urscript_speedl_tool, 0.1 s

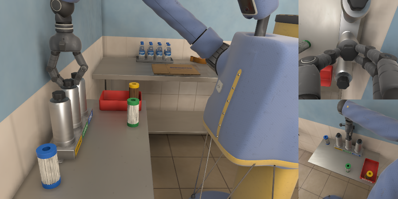R -298 272 814, -2 100 0, -99 -2 -14, 34, tips 0 -30 177, 15 27 178, -15 27 179. Base. Camera 511, 2 39 92, 100 -5 0

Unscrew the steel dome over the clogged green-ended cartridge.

speedl(in_tool([0.002, 0.003, 0.002, 0.00, 0.00, 0.00]), a=5)
rq_move(226)
set_thumb([0.000, 0.069, -0.029])
set_index([0.000, -0.056, -0.018])
set_middle([0.000, -0.051, -0.016])
set_base([0.000, 0.000, 0.00])
